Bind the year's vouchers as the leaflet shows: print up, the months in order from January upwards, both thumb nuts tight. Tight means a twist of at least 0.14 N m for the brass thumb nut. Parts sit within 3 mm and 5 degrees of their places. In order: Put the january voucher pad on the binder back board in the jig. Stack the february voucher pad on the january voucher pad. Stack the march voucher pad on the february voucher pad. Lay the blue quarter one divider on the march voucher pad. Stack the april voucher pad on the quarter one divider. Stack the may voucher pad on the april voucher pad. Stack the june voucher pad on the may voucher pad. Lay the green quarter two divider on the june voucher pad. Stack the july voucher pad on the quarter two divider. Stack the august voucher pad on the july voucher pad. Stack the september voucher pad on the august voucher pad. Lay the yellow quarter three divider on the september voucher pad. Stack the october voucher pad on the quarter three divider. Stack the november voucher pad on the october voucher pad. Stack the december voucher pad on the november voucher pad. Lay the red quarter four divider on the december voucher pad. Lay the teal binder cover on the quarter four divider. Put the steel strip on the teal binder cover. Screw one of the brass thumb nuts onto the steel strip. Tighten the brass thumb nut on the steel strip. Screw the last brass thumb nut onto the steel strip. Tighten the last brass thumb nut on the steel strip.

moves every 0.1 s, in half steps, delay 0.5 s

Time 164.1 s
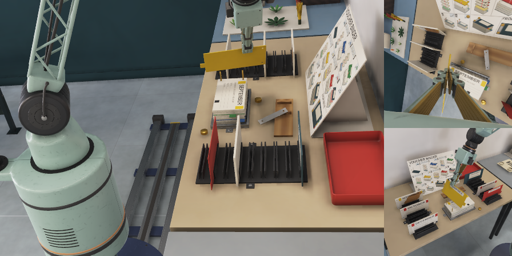C534 R521681622501588547498547412001e437525568

R503540514
R500522508500500500500
R500508503
hold
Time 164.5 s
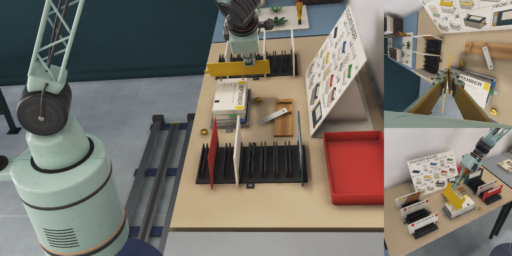C534 R522692619508579561489561422001e444528561

hold
R499498499500500500540
R500498497500500500540
R500498500497500500540
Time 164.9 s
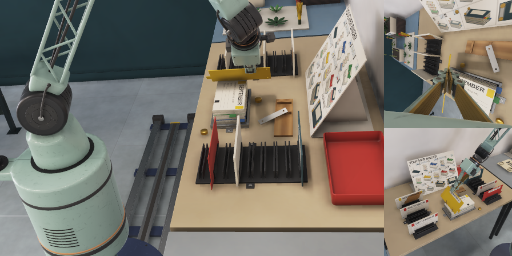C534 R523699621509576564489565424001e454534561

R500502503494500500540
R499508507490500502540
R502516507483500503540
R502528513475500503540
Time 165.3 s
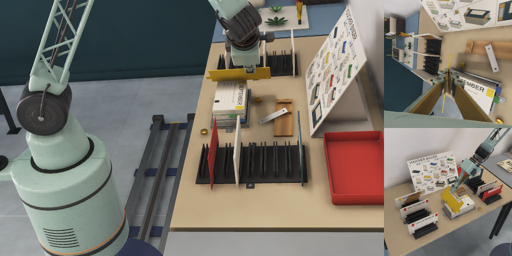C534 R522699621509577564489564424002e453533561

R503536514468500505540
R502542518465500505540
R502544521463500504532
R505540518463500504500
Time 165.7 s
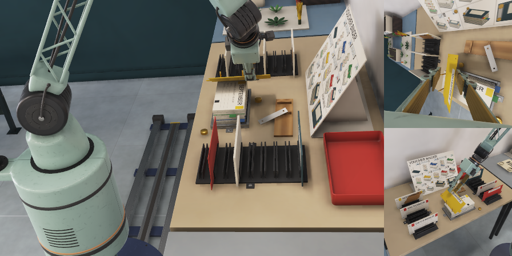C534 R522700621508580560489561421058e452533563

R509532511465500502500
R513522501466498504500
R514518500466498504500
R521520495463496504500
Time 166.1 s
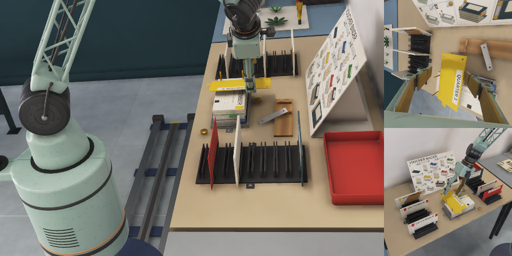C534 R523707624505591542487542410115e452534572

R521518495468496502500
R517512494476498499500
R510506496487500499500
hold
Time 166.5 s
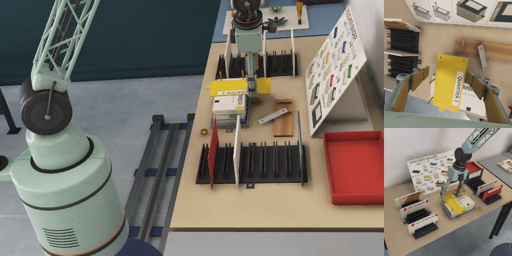C534 R525713626502598520487520403126e454537583

hold
hold
hold
R500500500500500500466
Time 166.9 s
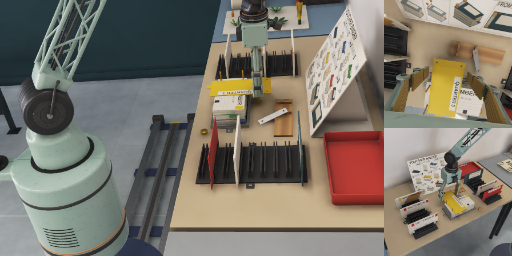C534 R528716625500600501489501401126e458542592

hold
hold
hold
hold
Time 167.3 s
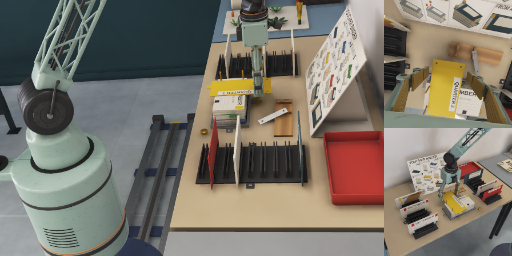C534 R529716625500600500489500401125e458542593

hold
R499492499500498500500
R497474494500492500500
R495454487500480500500
R488440480499464501500
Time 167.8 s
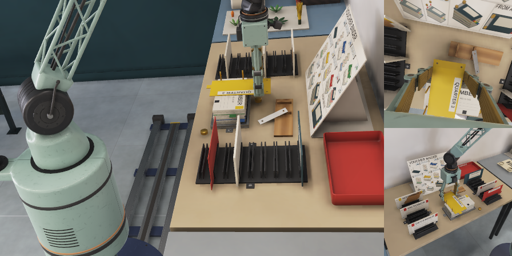C534 R529716625500600500489500401104e458542593

R478448485499448501500
R467470497499434501500
R459492508499424501500
R454502514499422501500
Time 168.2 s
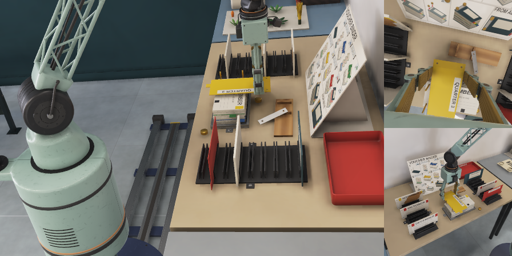C534 R528713624500600501493501400104e457541593

R449502515499422501500
R452502515499422501500
R454502514500422503500
R454502514500426503500
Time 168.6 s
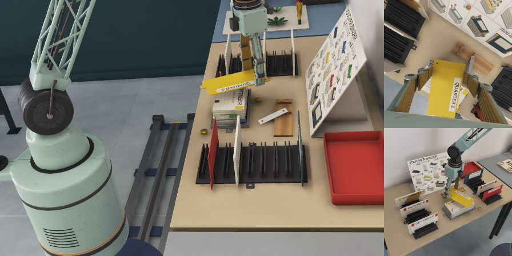C534 R523704622501600500533500406104e449535589

R459502511501434501500
R469500509501450501500
R479502508500464503500
R486500506500476503500
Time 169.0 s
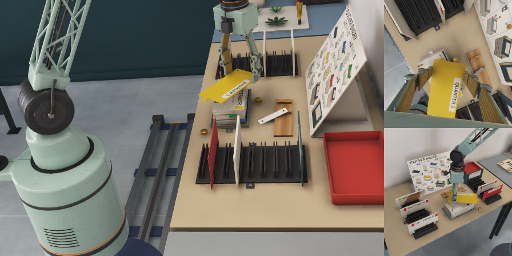C534 R514705625501600499579499439104e443532590

R492500503500486503500
hold
hold
hold
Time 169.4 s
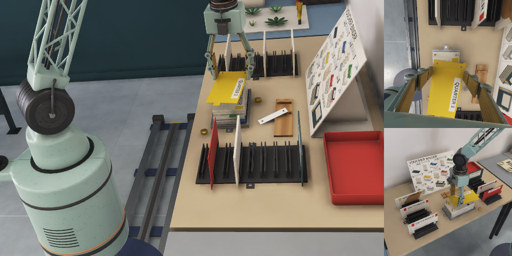C534 R506705628501600500597499477104e439530591

hold
hold
hold
hold
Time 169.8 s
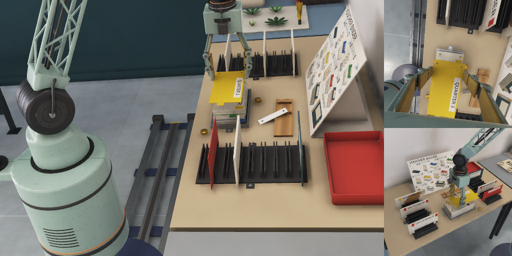C534 R504705628500600500599500486104e438530592

R505500515500498500500
R506500531
R507500537499496499500
R505502532
R503510520501498499500
R502518507
R499528501
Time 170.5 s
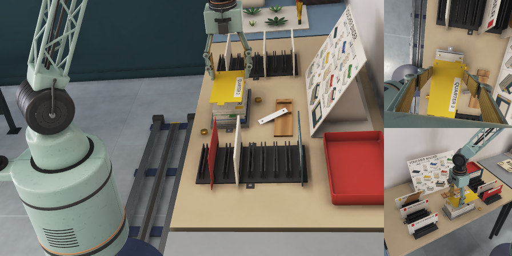C534 R505705630500600500599500487104e438530592

R500534500
R500538500
R500536500
R500524500
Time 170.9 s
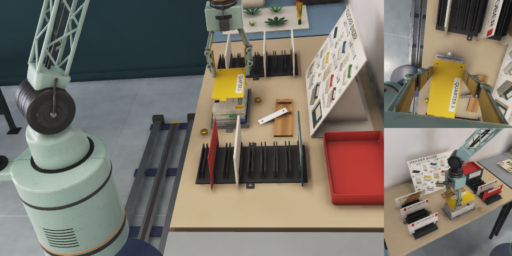C534 R506707636500600499599500488104e439532596

hold
hold
hold
R500478500500500500512
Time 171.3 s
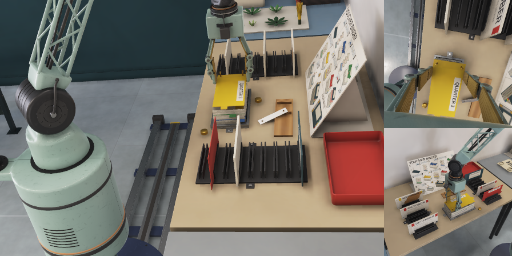C534 R506714635500600500599500489104e443535598

R500460500
R500464500
hold
hold
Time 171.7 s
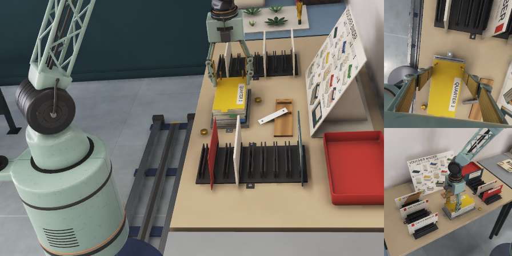C534 R506716635500600500599500489104e445536599

hold
hold
hold
R505480491500500500460
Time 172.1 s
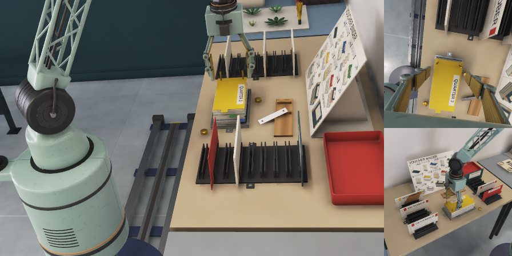C534 R506710635500600500599500489116e442533597

R514458488500502500460
R527440495500504500460
R541444517500504500460
R555462552499502501460
R561482583499502501460
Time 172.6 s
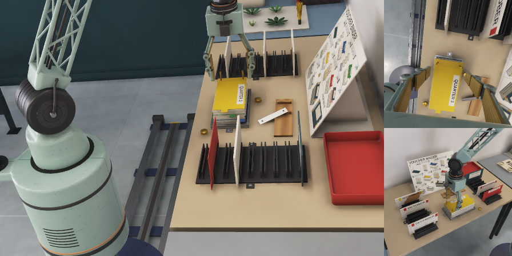C534 R506710635500600500599500489116e442534597

R566498605499500501460
R566500610500500500466
R568500612
R568502612503500497500
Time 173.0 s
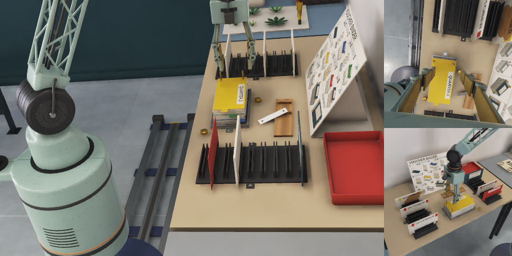C534 R512699636500600501599500486079e439531594

R565504612
R562508612
R552518605
R541528599
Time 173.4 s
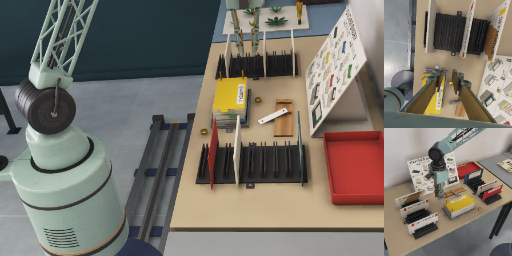C534 R525697657498600499599501486024e447539605

R526540594
R519546587
R512542569
R507532551
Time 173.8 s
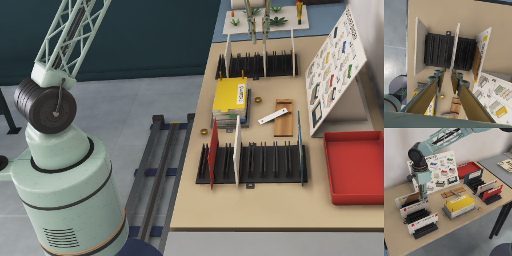C534 R538698679498600498599501486023e457551618

R504516528
R502508513
hold
hold
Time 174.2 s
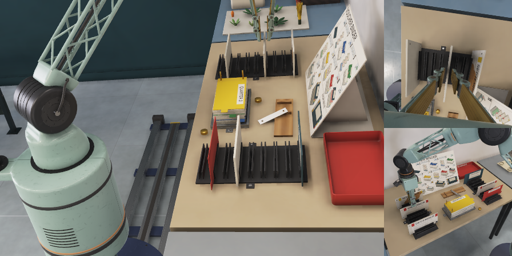C534 R543705697498600498599501486023e463564631

R500500500501500499477
hold
hold
R500502500
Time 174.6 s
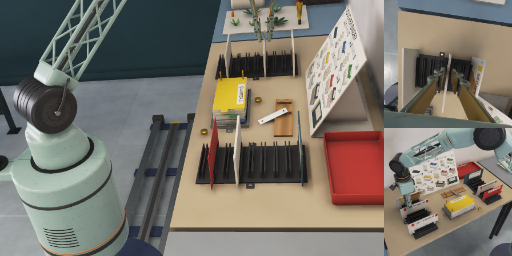C534 R544708702499600499599500486023e465569635

hold
hold
R500498500
R500478497
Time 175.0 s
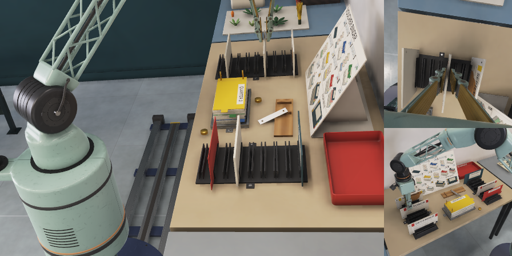C534 R544708702500600500599500486009e464568635

R500450492
R497416475
R493396461
R492386451
R492392448497502503500
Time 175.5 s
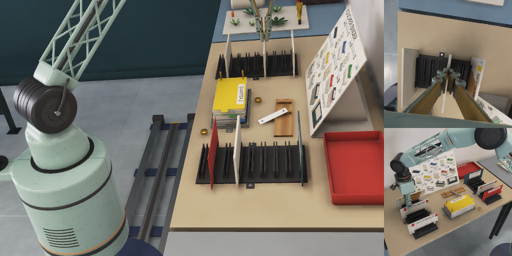C534 R544708702500600500599500486005e464568635

R490424444497510506500
R487458441499524510500
R481488424502540516500
R475500404503554520500
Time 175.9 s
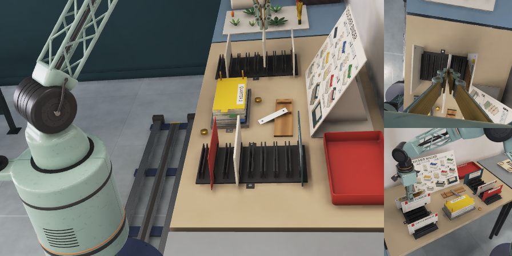C534 R543690697501600501599499486005e460560629

R469506390509566522500
R468506383512570522500
R466506379513572521500
R466506379515572519500
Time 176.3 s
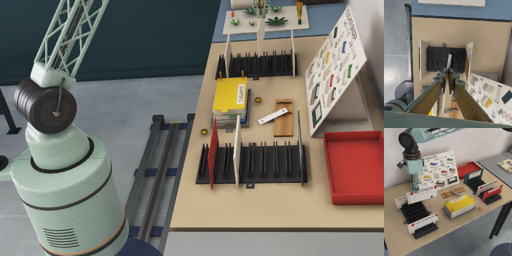C534 R541677685498600502597502475005e454550619

R467506381516572515500
R467506381517570514500
R467504381517570511500
R468506383517568508500
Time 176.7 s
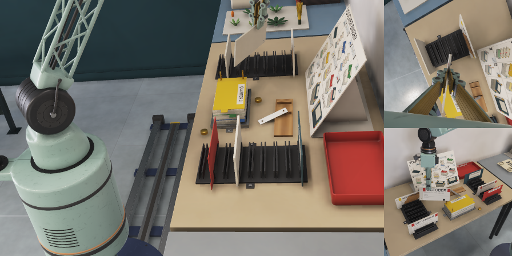C534 R534678663488598513574518435005e453542603

R471508397517560505500
R477516417517550502500
R485536452520532502500
R492554482524516501500
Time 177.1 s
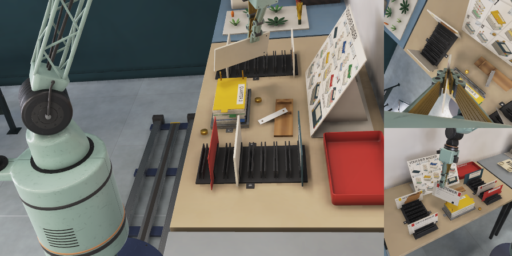C534 R528680639490594534530535412005e447532582

R500564503524506501500
R503556508521500498500
R503546511513500498500
R502538513506500500500
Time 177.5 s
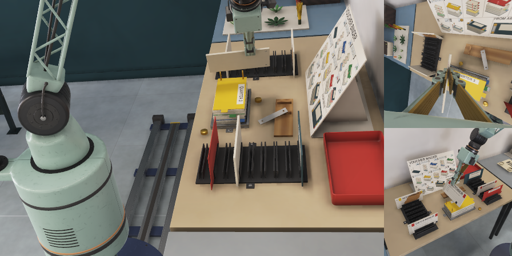C534 R523682619506587550492550414005e436525565

R499522507
R500510503
hold
hold
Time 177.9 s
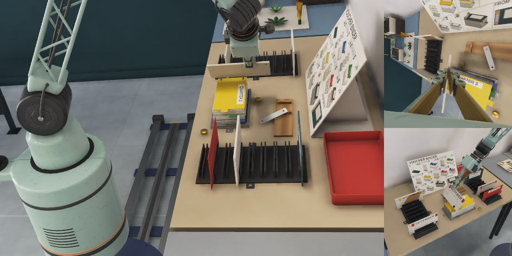C534 R522694619509578562489563423005e447530561

R500500500500500500540
R500500500501500499540
R500500503499500499540
R499502504494500500540
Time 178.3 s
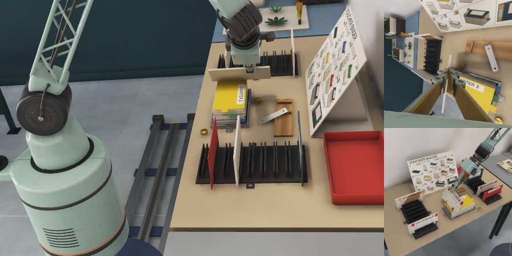C534 R522698620509577564489564424005e453533561

R499508507489500503540
R502516507483500503540
R503528511475500503540
R503536514469500504540
R503542520465500505535
